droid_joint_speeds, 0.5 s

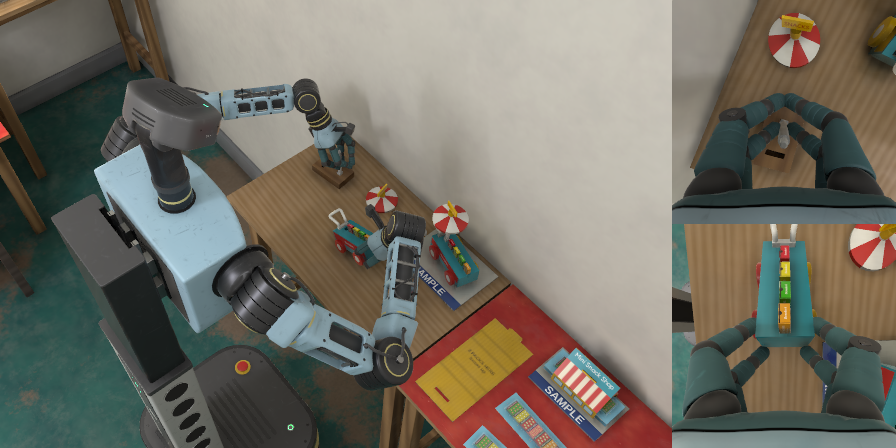R joints 33 41 -46 104 69 -79 45, 447 -107 78, 1 44 -90, 100 -2 0, 49, tips 19 -31 130, 19 34 131, -19 27 131, -19 -25 130. L joints 47 38 -53 80 73 -68 51, 567 154 72, 19 -43 -88, -92 -40 0, 0, tips 19 6 130, 19 -6 131, -19 -11 131, -19 10 131. Torso joints 718. Base. Camera -230 -840 1578, 35 46 -81, 78 -63 -2

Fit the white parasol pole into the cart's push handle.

[0.00, 0.00, 0.00, 0.00, 0.00, 0.00, 0.00, 0.70, 0.000, 0.000, 0.000, 0.000, 0.000, 0.000, 0.000, 0.000, 0.000, 0.000, 0.000, 0.000, -0.07, 0.14, 0.12, 0.31, 0.11, 0.02, 0.06, 1.00, 0.000, 0.017, 0.009, 0.000, -0.028, 0.015, 0.000, -0.028, 0.013, 0.000, 0.027, 0.013, 0.000, 0.000, 0.000, 0.000]
